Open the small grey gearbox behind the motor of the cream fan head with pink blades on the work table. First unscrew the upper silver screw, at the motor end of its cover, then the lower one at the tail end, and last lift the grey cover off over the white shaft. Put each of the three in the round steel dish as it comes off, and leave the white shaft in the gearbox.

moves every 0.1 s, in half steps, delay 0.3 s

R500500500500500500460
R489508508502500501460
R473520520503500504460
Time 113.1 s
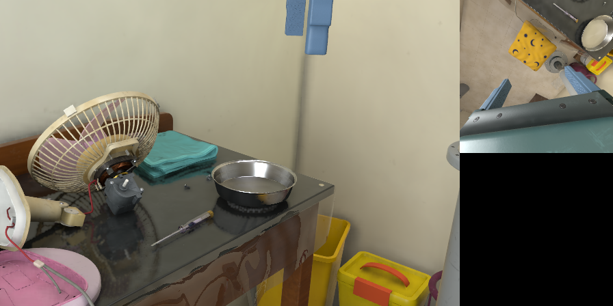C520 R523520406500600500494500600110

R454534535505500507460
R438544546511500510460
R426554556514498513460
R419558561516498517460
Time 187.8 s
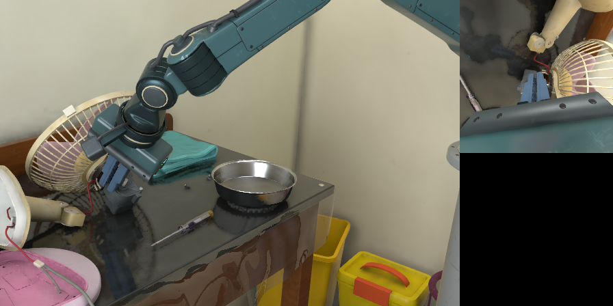C520 R459586456460582542418448524005

R496496505464576538509
R497496505465574536509
R498498504477548524509
hold
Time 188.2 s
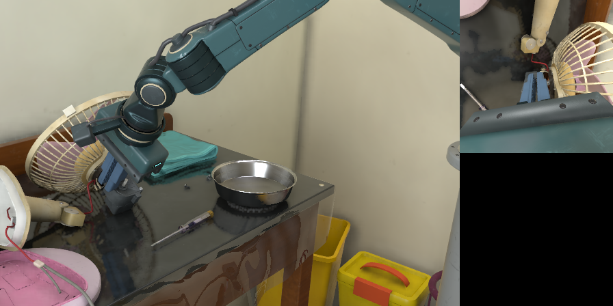C520 R458585456461582541443443559006

hold
hold
R499500502500500500490
R499500502504494497500
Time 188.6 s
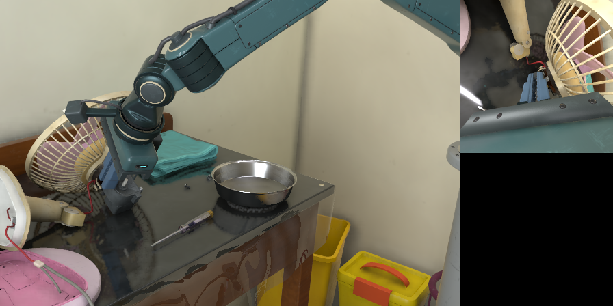C520 R458585456460582541463445575006

R500502500517468484500
R504502497530440470500
R504504495536424462500
R504504495534428463500
R503502495523454476500
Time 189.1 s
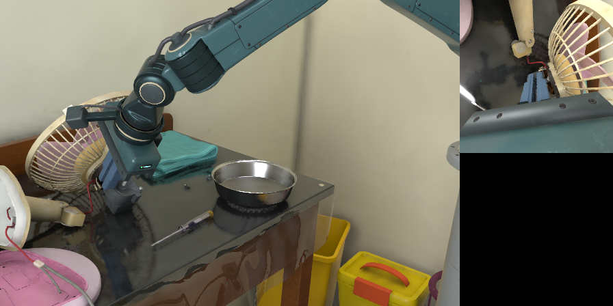C520 R458585456460582542442443558005

R502500496510480489500
hold
R500500500
R500500500500500500509
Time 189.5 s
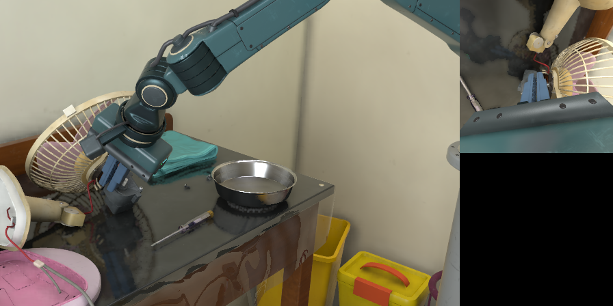C520 R459586456461582542418448524005

hold
R500500500496506503500
R497498501485532517500
R496498503472560531509
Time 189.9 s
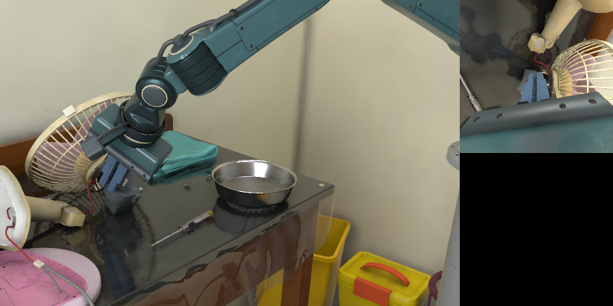C520 R459586456461582541418448524005

R496496505464576538509
R497496505465572536509
R498498504477546524509
R499498502491520509509
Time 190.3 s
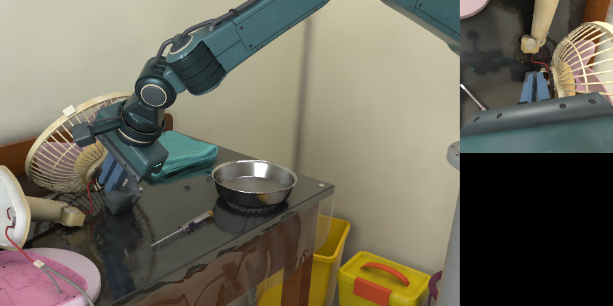C520 R458585456461582541443443559006

R499500502499504502500
hold
hold
R502500501500500500490
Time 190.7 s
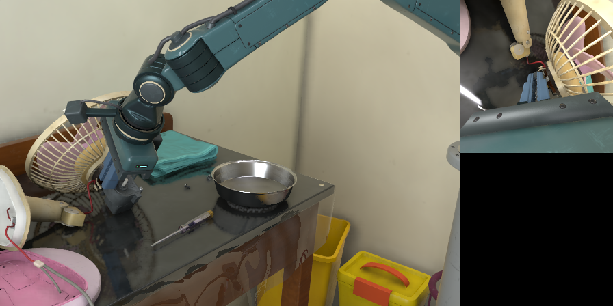C520 R458585456461582541463445575006

R502500501504494497500
R501500498517468484500
R502502496531440468500
R503504495537422460500
R504504495534424461500
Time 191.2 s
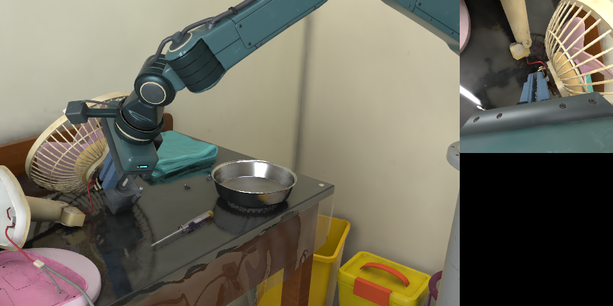C520 R458585456460582541454443568005

R504502497523452476500
R501502498509482491500
hold
hold
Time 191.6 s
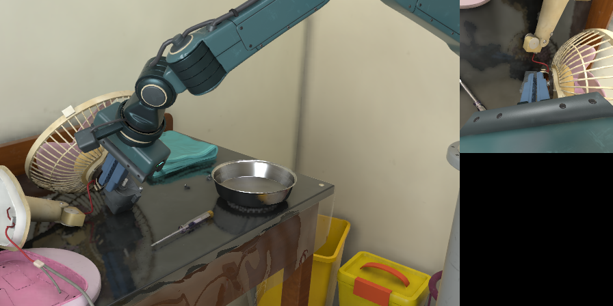C520 R459586456461582542418448524005

R500500500500500500509
R500500500496506503500
R497498501483532516500
R496498503470560530500
R496496503464576538509
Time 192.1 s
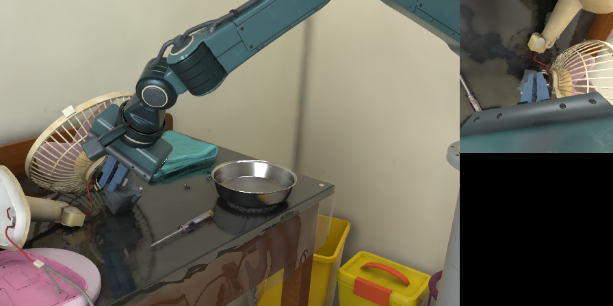C520 R459586456461582542417448523005

R496496505464574538509
R498498504477548524509
R499498502491520509509
R500500500499504502500
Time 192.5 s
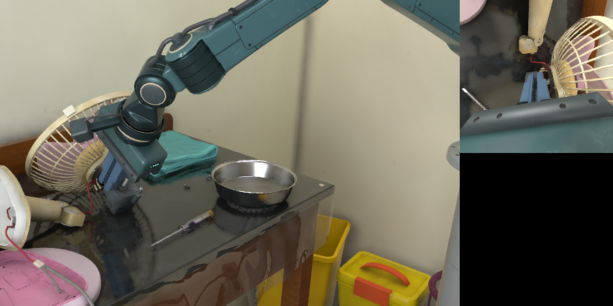C520 R458585456461582541448443564006

R500500500
hold
R502500501500500500490
hold
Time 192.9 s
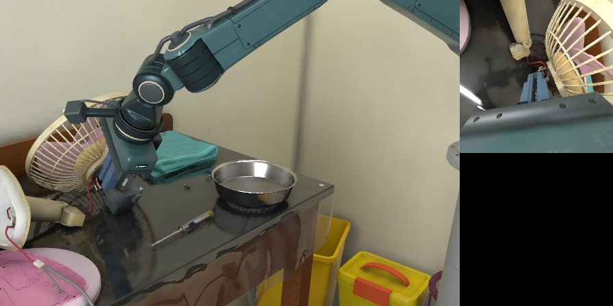C520 R458585456461582541463445575006

R500500500504494497500
R501502498517466484500
R502504496531436468500
R504504495538420458500
R504504495537424460500
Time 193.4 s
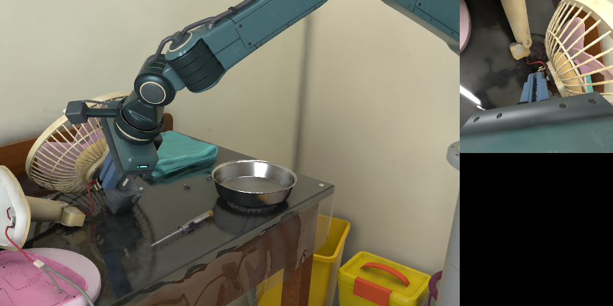C520 R458585456460582541459444572005

R504502497524450474500
R501502498509480491500
hold
hold
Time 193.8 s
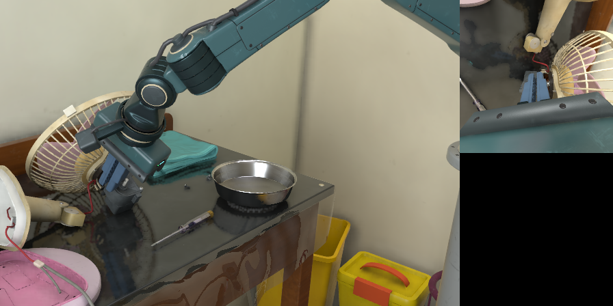C520 R459586456461582542418448524005

R498500499500500500509
R498500499497506501500
R497498501483532516500
R496498503469564532509
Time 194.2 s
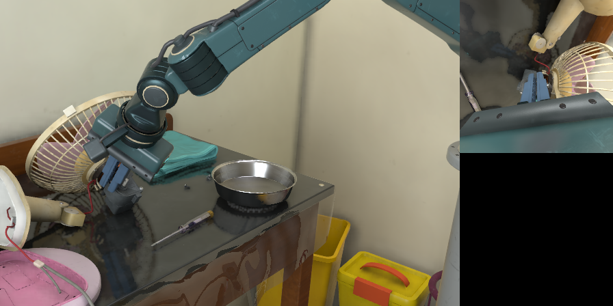C520 R459586456461582542416449521005

R497496505462580542509
R499496506463578540509
R500498504477550524509
R501498503491520509500
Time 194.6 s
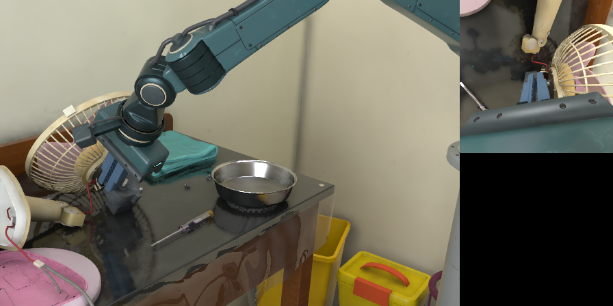C520 R458585456461582541442443558006

R499500502
hold
R499500502500500500490
hold
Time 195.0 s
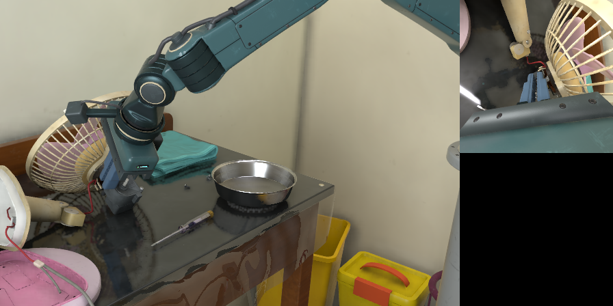C520 R458585456461582541463445575006

R500500500504494497500
R501502498517466484500
R504502495531436468500
R504504495537422460500
R504504495537424460500
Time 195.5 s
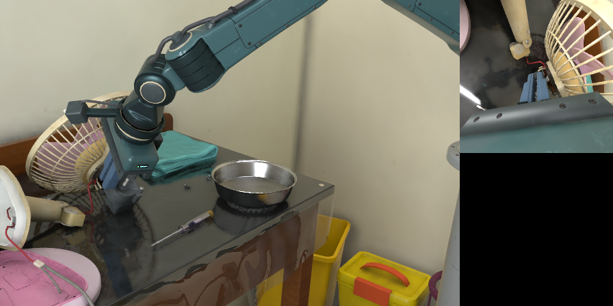C520 R458585456460582541453443568005

R502502496524450474500
hold
R501500498501496498500
hold
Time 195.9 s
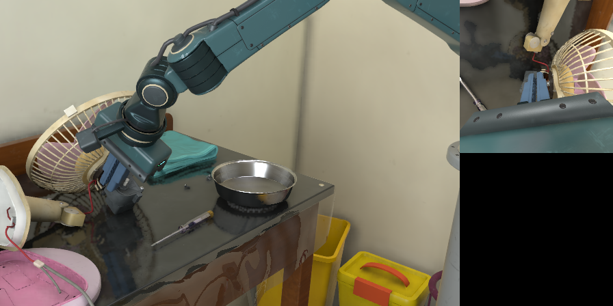C520 R459586456461582542418448525005

hold
hold
R500500500500500500509
R500500500496506503500
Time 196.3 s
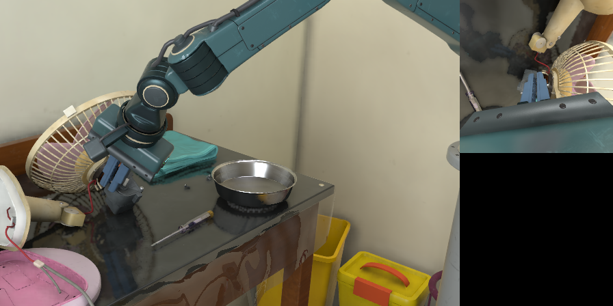C520 R459586456461582541417449521005

R497498501483532516500
R496496503469562532509
R496496505463578540509
R497496505464578538509
R498498504477550524509
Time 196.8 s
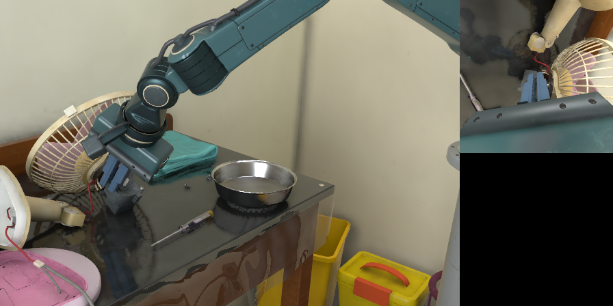C520 R459586456460582541430444544006

hold
R501500503499504502500
hold
hold
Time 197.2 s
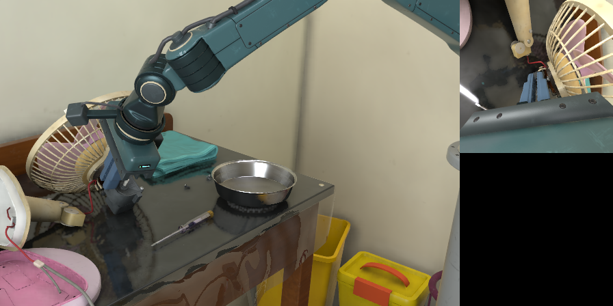C520 R458585456461582541462445574006

R500500500
R500500500500500500490
hold
R500500500504494497500
R501502498517466484500
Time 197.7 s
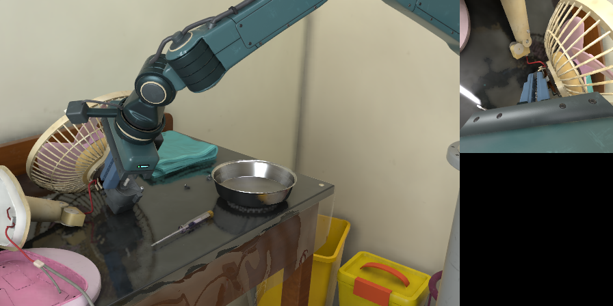C520 R459585457461582541463445574006

R502502496531436468500
R504504495538420458500
R504504495537422460500
R502502496523450476500
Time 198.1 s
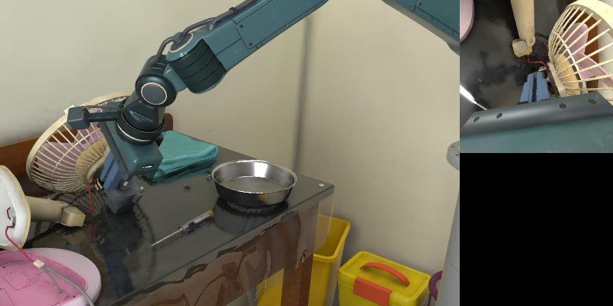C520 R459585456460582542441443557005

R501502498509480491500
hold
hold
R499500497498500499509
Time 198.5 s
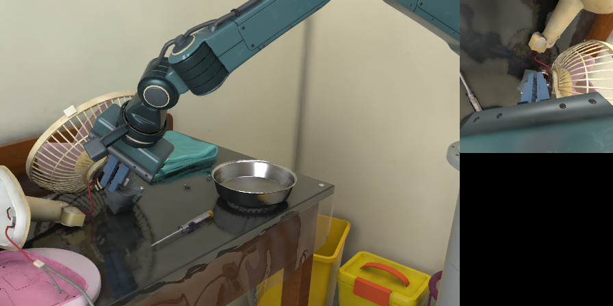C520 R459586456460582542416449520005

R498500499497506501500
R497498501483534516500
R497498505469564532500
R497496507462580542509
R498496508463578540509
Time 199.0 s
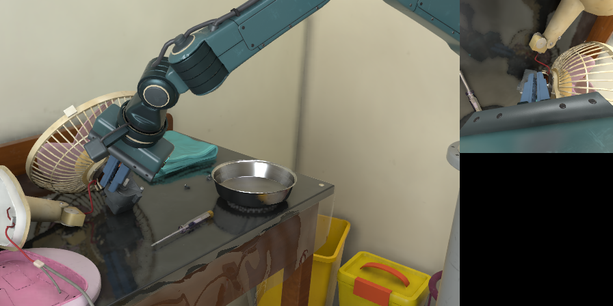C520 R459586456461582542418449524005

R499498506476550526509
R501498503491520509500
R500500500
hold
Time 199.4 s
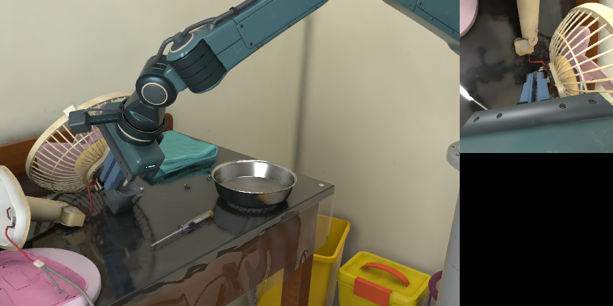C520 R459585457460582541459444572006

hold
R500500500500498500490
R500500500504494497500
R501500498514470485500
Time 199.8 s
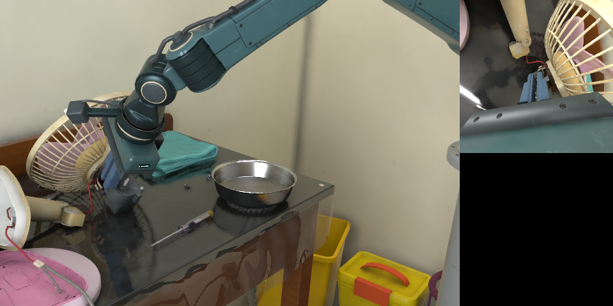C520 R459585457461582541463445574006

R502502496527444471500
R502502496533430465500
R504502497533430465500
R502502496522454477500
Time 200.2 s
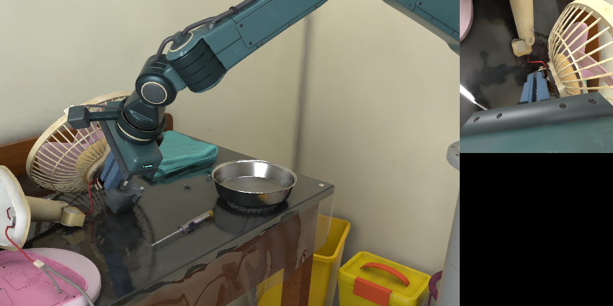C520 R459585457461582541443443559005

R501500498
hold
hold
R500500500500500500509
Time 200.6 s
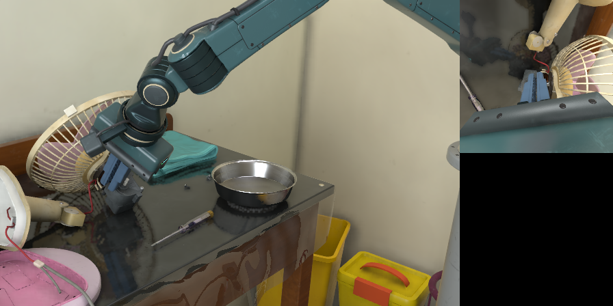C520 R459586456461582542419447527005

R500500500496504503500
R497498501486530515500
R497498501474556527500
R496498503467570535509
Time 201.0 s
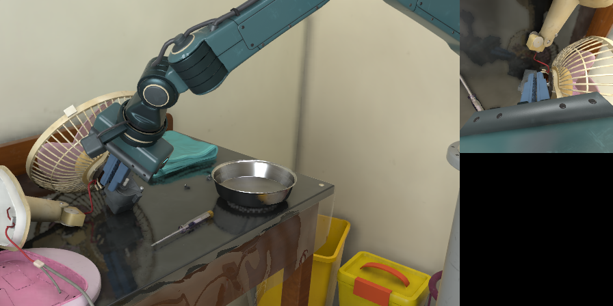C520 R459586456460582541420447528005

R498498504467568535509
R498498504478544523509
R499500502491518509509
hold
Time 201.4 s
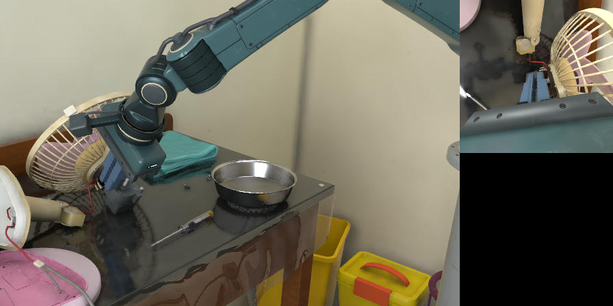C520 R459585457460582542454443568006

hold
R499500502500500500490
R500500500502496496500
R501502498514470485500
R502502496528440469500
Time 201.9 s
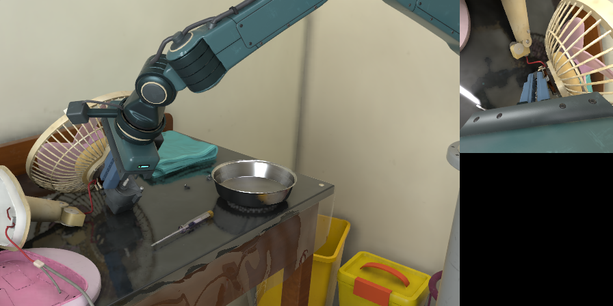C520 R458585457460582541462444574006

R504504497536426462500
R504502497534430466500
R502502496522454477500
hold
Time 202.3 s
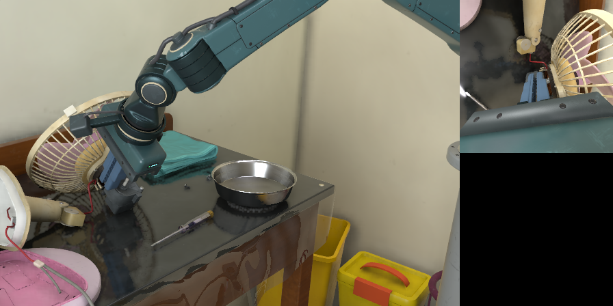C520 R459585456461582541431444546005

R501500498501496498500
hold
hold
R500500500500500500509
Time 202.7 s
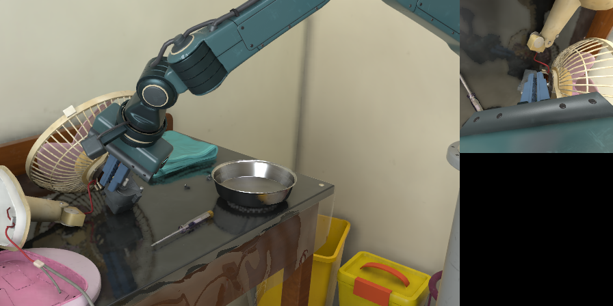C520 R459586456461582542418448525005

R498500499497506501500
R497498501484530515500
R496498503472558531500
R497496505466574539509
R497498505467572535509
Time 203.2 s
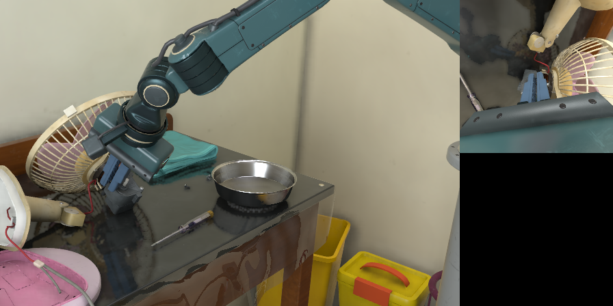C520 R459586456461582542420447529005

R498498504478546523509
R499500502491518509509
hold
hold
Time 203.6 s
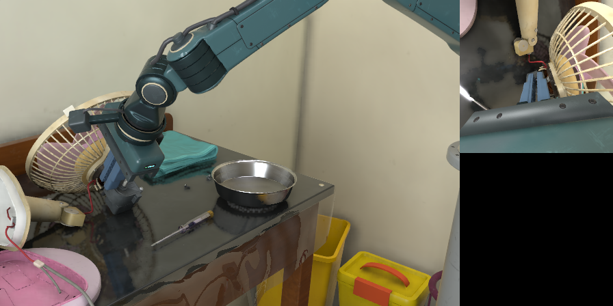C520 R459585456461582542459444572006

R500500500500500500490
R500500500504496497500
R501500498514472485500
R501502498526446473500
R504502497532432466500
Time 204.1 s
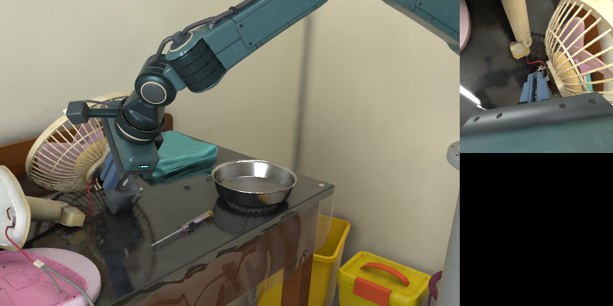C520 R459585456461582542461444573006

R504502497532434466500
R501502498519456478500
hold
R500500500501498498500
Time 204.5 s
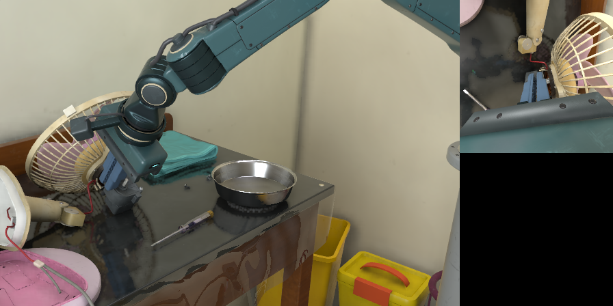C520 R459585456460582542429444543005

hold
hold
R500500500500500500509
R500500500496504503500
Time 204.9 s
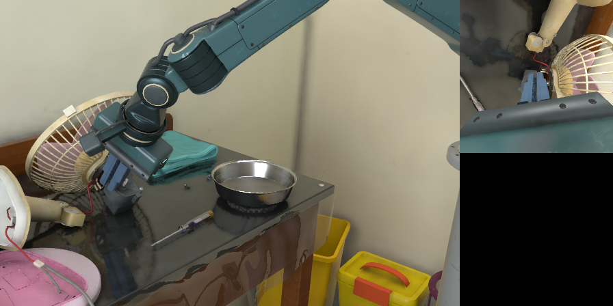C520 R459586456461582542421447530005

R498500499486528515500
R497498501474554527500
R496498503468568534509
R496498503468566534509
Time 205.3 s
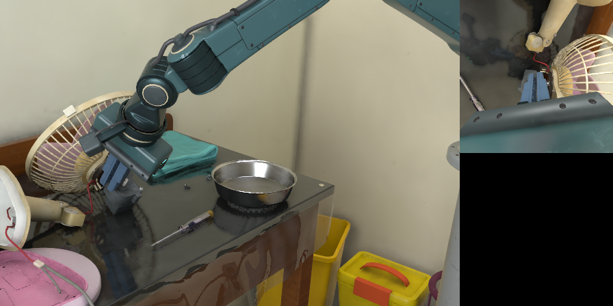C520 R459586456460582541422446533005

R496498503481542522509
R499500502492516507509
hold
hold
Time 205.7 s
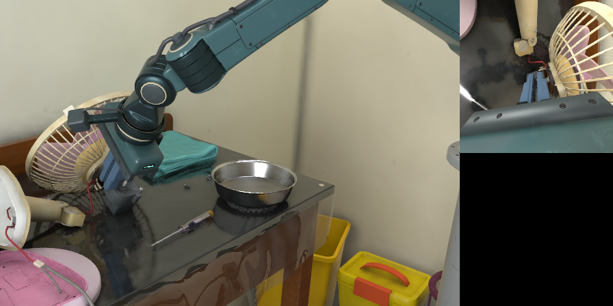C520 R458585456460582541459444572006

R500500500500500500490
R500500500504496497500
R501502498514470485500
R502502496527442471500
R504502497535426464500
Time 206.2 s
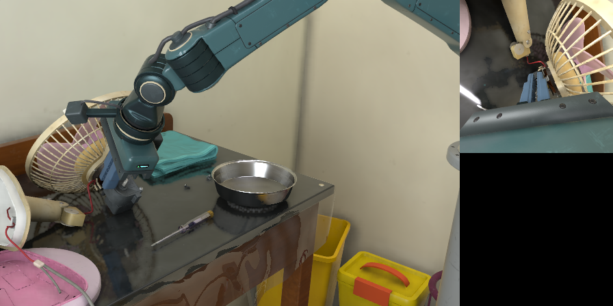C520 R458585456461582541462445574006

R504502497535428464500
R504502497522454477500
hold
hold
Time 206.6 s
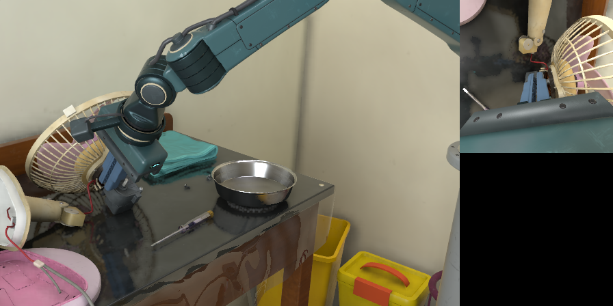C520 R459586456460582542427445539005

hold
R500500500500500500509
R500500500497504501500
R497498501484530515500
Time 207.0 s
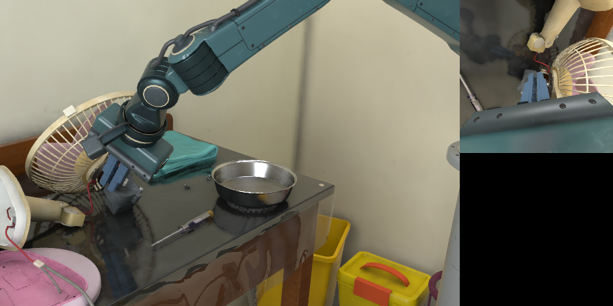C520 R459586456460582542419448525005

R496498503471558528500
R496498505465574536509
R496498505467570535509
R498498504479546525509
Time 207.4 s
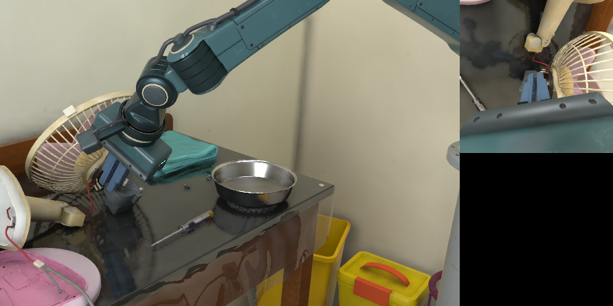C520 R459585456461582541432444547006

hold
R499500502499504502500
hold
hold
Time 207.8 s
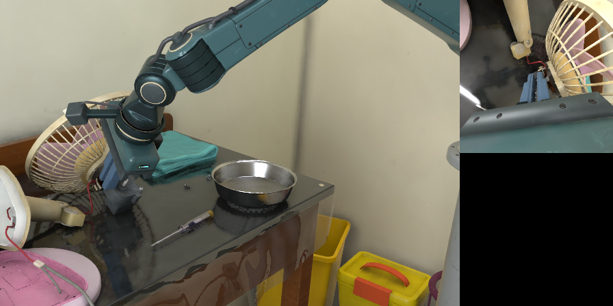C520 R458585456460582541462444574006

R502500501500500500490
R502500501502494496500
R501502498515468483500
R502502496528440469500
R503504495536426462500
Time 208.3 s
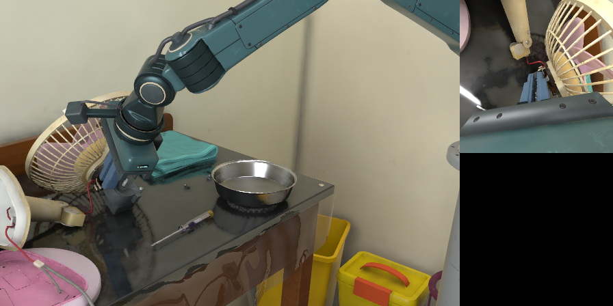C520 R458585456460582541462444574006

R503504495535428464500
R502502496522452477500
R501500498507482490500
R500500500501496498500
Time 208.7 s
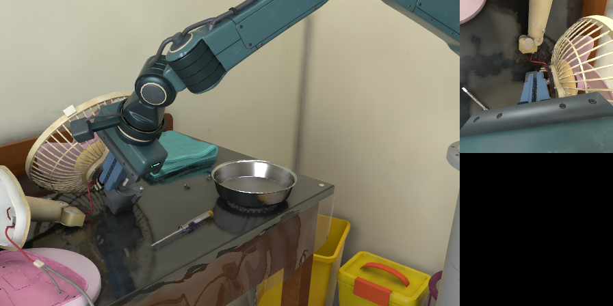C520 R459586456461582542426445538005

hold
hold
R500500500500500500509
R500500500496506503500
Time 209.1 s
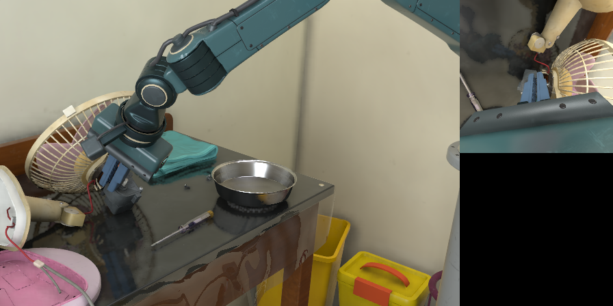C520 R459586456460582542418448523005

R497498501484532515500
R496498503472560531509
R496496503464576538509
R498496504465572536509
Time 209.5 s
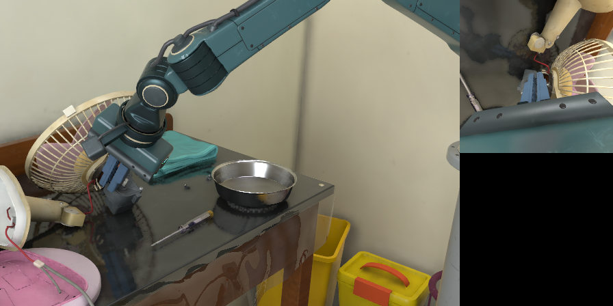C520 R459586456461582541419447527005

R498498504478546523509
R499498502493518510509
R500500500499504502500
hold
